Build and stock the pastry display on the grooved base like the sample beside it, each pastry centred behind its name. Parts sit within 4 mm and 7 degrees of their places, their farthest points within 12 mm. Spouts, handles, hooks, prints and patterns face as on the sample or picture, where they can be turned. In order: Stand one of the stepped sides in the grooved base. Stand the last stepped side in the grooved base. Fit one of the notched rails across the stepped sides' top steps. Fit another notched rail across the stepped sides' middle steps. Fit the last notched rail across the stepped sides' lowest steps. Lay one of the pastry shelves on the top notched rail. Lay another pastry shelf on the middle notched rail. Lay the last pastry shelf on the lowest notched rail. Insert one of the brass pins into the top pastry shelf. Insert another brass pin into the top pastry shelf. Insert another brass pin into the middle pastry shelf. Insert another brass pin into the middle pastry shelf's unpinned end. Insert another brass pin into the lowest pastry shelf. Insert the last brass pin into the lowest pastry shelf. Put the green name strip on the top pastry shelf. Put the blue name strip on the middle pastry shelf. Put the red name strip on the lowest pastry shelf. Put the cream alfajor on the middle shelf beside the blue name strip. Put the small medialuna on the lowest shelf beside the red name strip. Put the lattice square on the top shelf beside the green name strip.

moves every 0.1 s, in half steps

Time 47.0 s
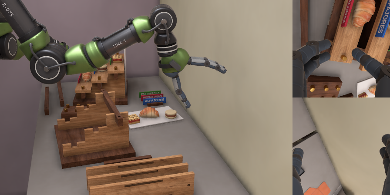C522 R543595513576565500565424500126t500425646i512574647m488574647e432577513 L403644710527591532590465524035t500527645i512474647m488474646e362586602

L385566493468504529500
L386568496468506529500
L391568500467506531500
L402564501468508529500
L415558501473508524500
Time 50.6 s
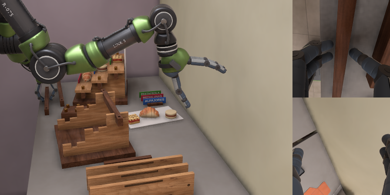C522 R543595513576565500565424500126t500425646i512574647m488574647e432577513 L372682708500600500597500523025t500522645i512479647m488479646e364588628

Li500505500m500505500
Lt500495500i500505500m500505500
Lt500495500i500506500m500505500
Lt500499500i500501500m500501500
Lt500493497i500507497m500506498
L498498499t500484493i500513495m500512495
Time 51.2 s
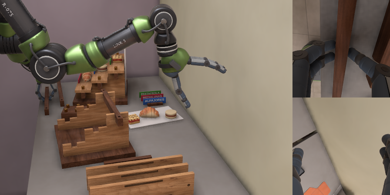C522 R543595513576565500565424500126t500425646i512574647m488574647e432577513 L372682708500600500597500523017t500518646i512484647m488483647e364588628

L498484499t500479489i500517492m500517492
L498468499t500480490m500517493
L498454499t500480491i500518493m500517493
L501444498i500518493
L508436497502500496500
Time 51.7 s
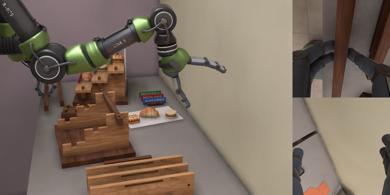C522 R543595513576565500565424500126t500425646i512574647m488574647e432577513 L372675708500600500597500523014t500515644i512484646m488484646e364588625

L521428494501498494500
L541416493503498488500
L559404493506496483500
L575398492508496479500
L585396495510496476500
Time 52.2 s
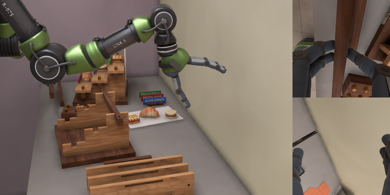C522 R543595513576565500565424500126t500425646i512574647m488574647e432577513 L381657708508600503597491524014t500515644i512484646m488484646e365588617

L593398496512498475500
L596404500516500472500
L601410503517500470500
L606416503518500469500
L612422503518500469500
